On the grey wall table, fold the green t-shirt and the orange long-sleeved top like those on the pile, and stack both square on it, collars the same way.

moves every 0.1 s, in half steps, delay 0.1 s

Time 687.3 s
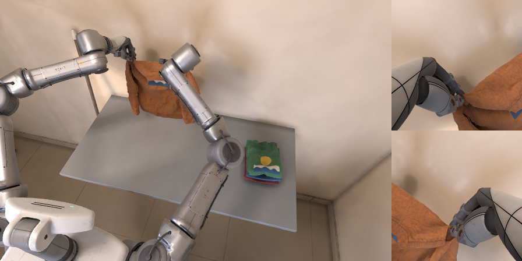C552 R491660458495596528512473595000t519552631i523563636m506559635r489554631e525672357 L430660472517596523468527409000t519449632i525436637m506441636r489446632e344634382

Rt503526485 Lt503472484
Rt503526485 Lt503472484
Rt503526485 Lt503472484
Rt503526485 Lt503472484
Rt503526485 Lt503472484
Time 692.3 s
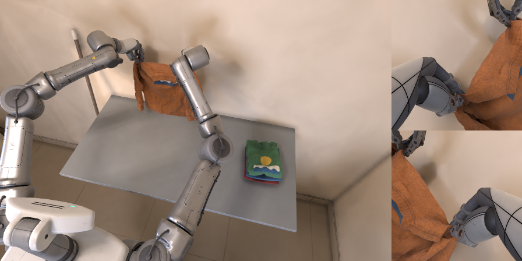C552 R494674476505595530472472592000t519552631i523563636m506559635r489554631e518675362 L434674490509595529434528430000t519449632i525436637m506441636r489446632e355647391

Rt503526485 Lt503472484
Rt503526485 Lt503472484
Rt503526485 Lt503472484
Rt503526485 Lt503472484
R500500496t503526485 L498500496t503472484
R502514502500502500500t503526485 L500514502500498500500t503472484
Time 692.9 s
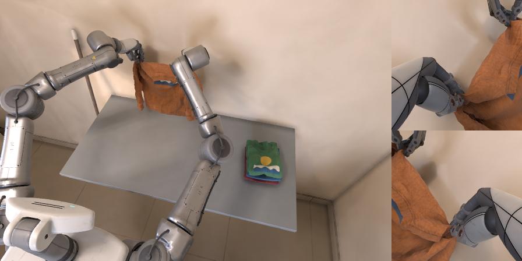C552 R494674476505595530472472592000t519552631i523563636m506559635r489554631e518675362 L434674490509595529434528430000t519449632i525436637m506441636r489446632e355647391

R503532510500506500500t503526485 L503530510500496500500t503472484
R503542516500506500500t503526485 L505542516500494500500t503472484
R503544518500506500500t503526485 L505544518500494500500t503472484e525524511
R501542516500506500500t503526485 L505542516500494500500t503472484
R503538512502506498500t503526485 L503538510502494500500t503472484
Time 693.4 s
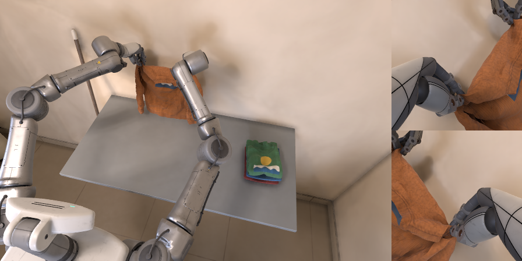C552 R495682479506595530476473593000t519552631i523563636m506559635r489554631e517679363 L435682494508595529437527427000t519449632i525436637m506441636r489446632e357651393

R500534496502506500500t503526485 L498536496502494500500t503472484
R495532480500504500500t503526485 L495532480t503472484
R492530469500502500500t503526485e527526488 L492530469500496500500t503472484
R492528467500502500500t503526485 L492528465t503472484
R492530469500504500500t503526485 L492528467500498500500t503472484e482502501
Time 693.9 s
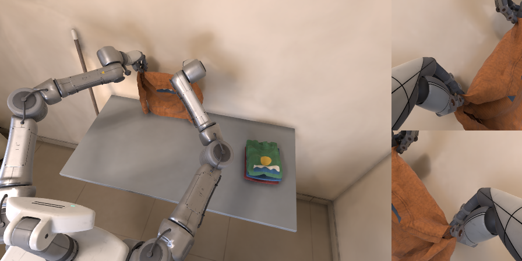C552 R495691478508595530480472594000t519552631i523563636m506559635r489554631e521686362 L434691493506595530440528425000t519449632i525436637m506441636r489446632e354653393

R494530470t503526485 L494530470500498500500t503472484
R492534465498502502500t503526485 L490534465498496500500t503472484
R490534459498502502500t503526485 L490538457t503472484
R489536455498502502500t503526485 L489536455498498500500t503472484
R489536453498502502500t503526485 L489536453498498500500t503472484
